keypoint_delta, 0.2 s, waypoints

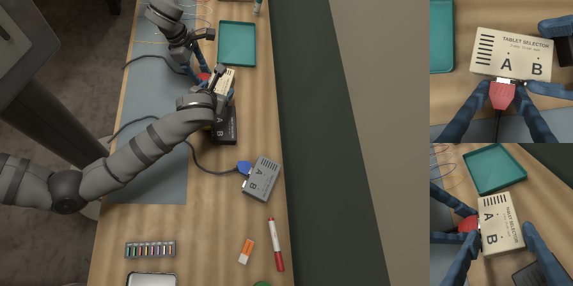R 48 680 455, 25 67 70, 94 0 -34, 69. L 2 709 521, 42 90 -12, -27 0 -96, 38. Camera 1583, 5 93 37, 100 -6 0

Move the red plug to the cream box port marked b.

R502515497517502495490502501 L486499504500502513493502487
